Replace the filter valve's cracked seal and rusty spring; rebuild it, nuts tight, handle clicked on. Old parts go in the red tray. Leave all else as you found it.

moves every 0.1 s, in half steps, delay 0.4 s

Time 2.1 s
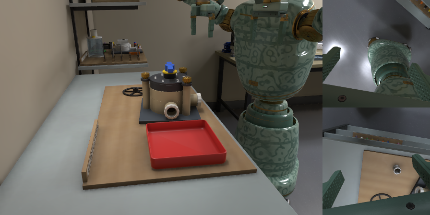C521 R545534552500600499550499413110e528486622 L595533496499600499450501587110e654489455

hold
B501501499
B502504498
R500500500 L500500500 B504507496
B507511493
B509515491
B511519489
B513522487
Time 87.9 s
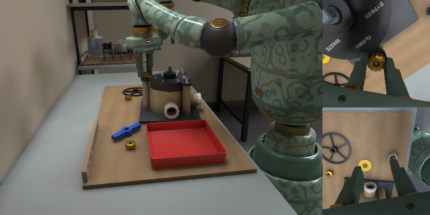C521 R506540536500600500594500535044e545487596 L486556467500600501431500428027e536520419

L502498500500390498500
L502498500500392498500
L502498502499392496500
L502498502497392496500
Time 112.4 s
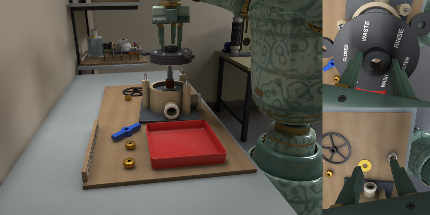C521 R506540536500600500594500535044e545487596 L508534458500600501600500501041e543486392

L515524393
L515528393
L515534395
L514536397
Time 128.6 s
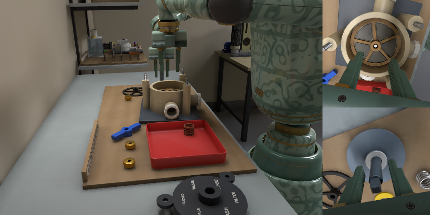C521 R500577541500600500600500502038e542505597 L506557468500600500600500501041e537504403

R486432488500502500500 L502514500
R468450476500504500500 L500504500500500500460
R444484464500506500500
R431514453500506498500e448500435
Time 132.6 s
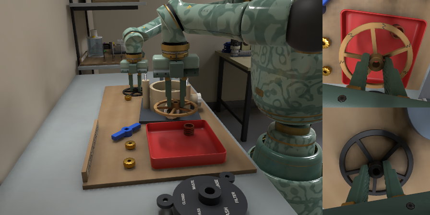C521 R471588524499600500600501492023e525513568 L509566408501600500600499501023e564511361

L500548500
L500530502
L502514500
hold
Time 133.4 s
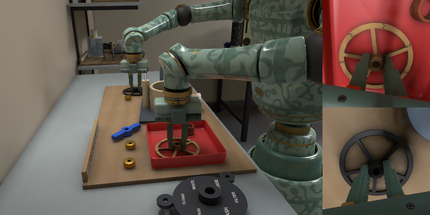C521 R471588524499600500600501492023e525513568 L509586399500600500600500502023e569521360

R501466496
R510442484 L502504500
R520424471500498498500 L502502500
R528414458 L502490500
R533412449500498500500 L504476497
R535412447500498500500 L506454485
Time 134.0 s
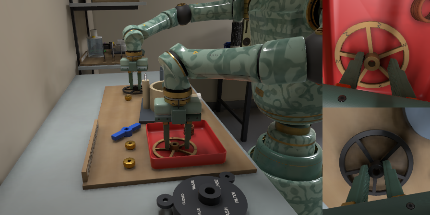C521 R471584524499600500600501492023e525511568 L509587399500600500600500502040e569521359

R537414446500496498500 L510442468500500500506
R542424439 L516456439
R547438431500496500500 L522478414500500500509
R551458420500496500500 L524490402
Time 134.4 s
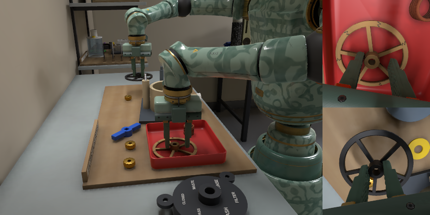C521 R478564514499600500600501494023e525499567 L509583399500600500600500502040e570518358

R557478415500496500500 L526494399498502500504
R558492413500496500500 L526498401
R558498413500496500500 L526498401500500500503
R557502415500494498500 L525498406
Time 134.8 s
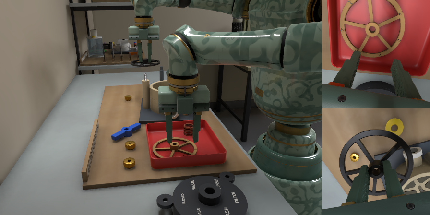C521 R485550502500600500600500496023e524492563 L512576387500600500600500502050e577515353

R551502422 L522498416
R538502442498498500500 L516498439498500500500
R523500464498498500500 L509498462
R512500484 L506498483
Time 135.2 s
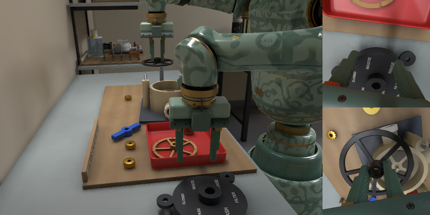C521 R498548483499600501600501499023e522491550 L518575365500600500600500501057e588514348

hold
hold
hold
R500512502
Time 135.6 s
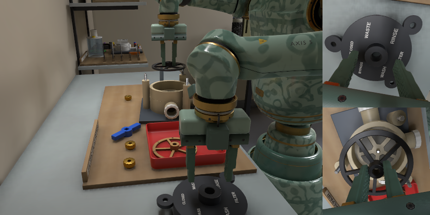C521 R506548469500600500600500502023e522492539 L522575350500600500600500501057e594513346

R500530500
R500550500
R500560500
R502556502
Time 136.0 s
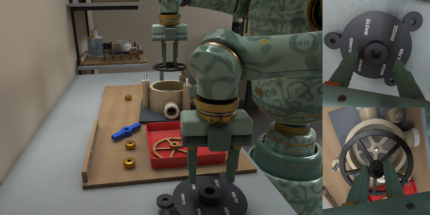C521 R506549469500600500600500502023e521492539 L522575350500600500600500501057e594513346

R502544502
R502534502
R500528500
R500528500
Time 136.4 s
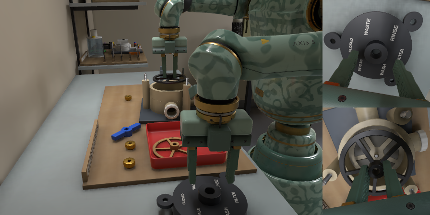C521 R506560469500600500600500502023e521498539 L522575350500600500600500501057e594513346

R500530502
R500530502
R500526502
R500516500
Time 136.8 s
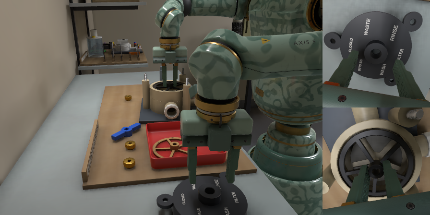C521 R506567469500600500600500502023e520503539 L522575350500600500600500501057e594513346

hold
hold
hold
R500512502
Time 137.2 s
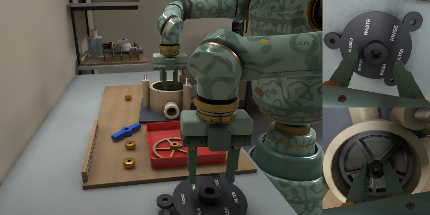C521 R506572469500600500600500502023e520506539 L522575350500600500600500501057e594513346

R500520502
R500524502
R500532502
hold
hold
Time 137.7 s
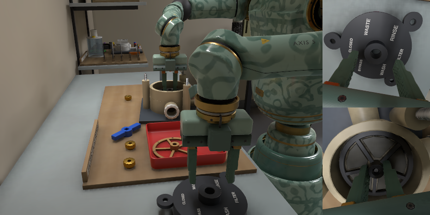C521 R506573469500600500600500502023e520507539 L522575350500600500600500501057e594513346

R500526502
R500518502
R500510502
R500502502
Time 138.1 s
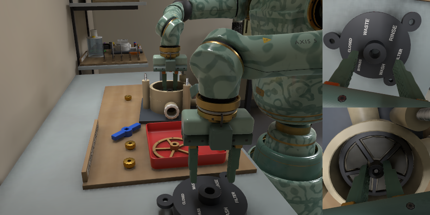C521 R506573469499600500600501502023e520507539 L522575350500600500600500501057e594513346

hold
L500498500
hold
hold
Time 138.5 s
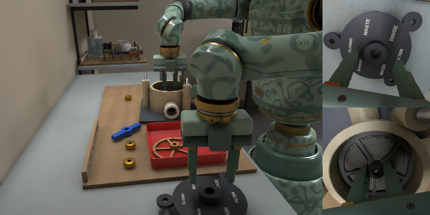C521 R506573469500600500600500502023e520507539 L522575350500600500600500501057e594513346

R500502500500498500517
hold
R500502502500500500500
R502502502
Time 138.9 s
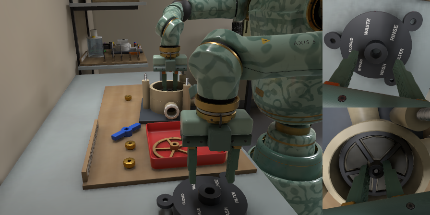C521 R506573469500600500600500502023e520507539 L522575350500600500600500501057e594513346

R502500502
R502486502
R502468502
R500438500
R500416502
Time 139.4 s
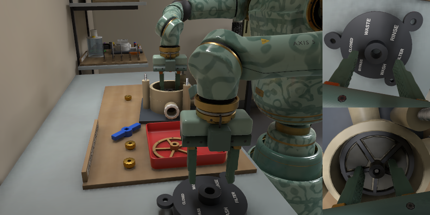C521 R506573469500600500600500502039e520507539 L522575350500600500600500501057e594513346

R499408508
R499414518
R497444549
R493476580e509474576
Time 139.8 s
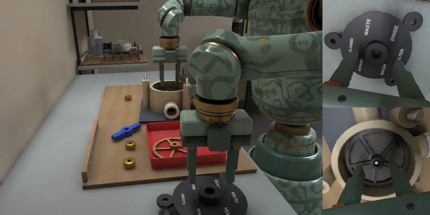C521 R506561469499600500600501502040e521499540 L522575350500600500600500501057e594513346

R490494600e513484589
R491500606e518498594
R491504606
R489510607
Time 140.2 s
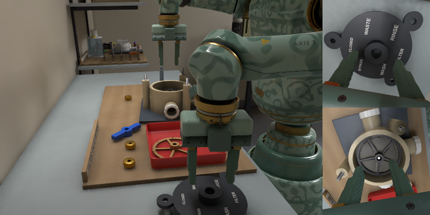C521 R506548477499600499600501502040e521492545 L522575350500600500600500501057e594513346

R489516607
R491522604
R490526602
R490528602
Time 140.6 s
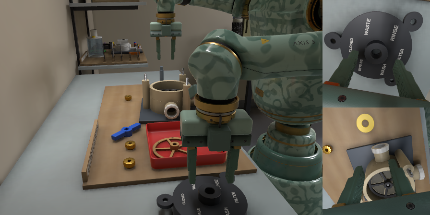C521 R503549500499600499600501502040e525491566 L522575350500600500600500501057e594513346

R492528598
R493528590
R495520565
R496512541
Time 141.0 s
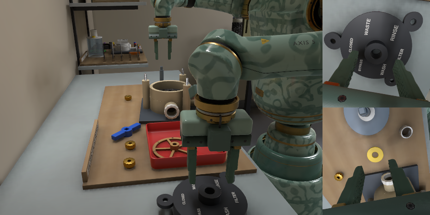C521 R501554522499600499600501502040e534494584 L522575350500600500600500501057e594513346

R499504518
R501500506
hold
hold
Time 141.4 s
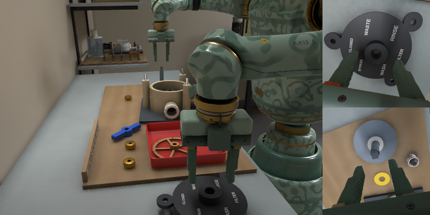C521 R500559539500600499600500502040e543497596 L522575350500600500600500501057e594513346

R500508500
R500520500
R502540500
R502554500
R502556500e493518495
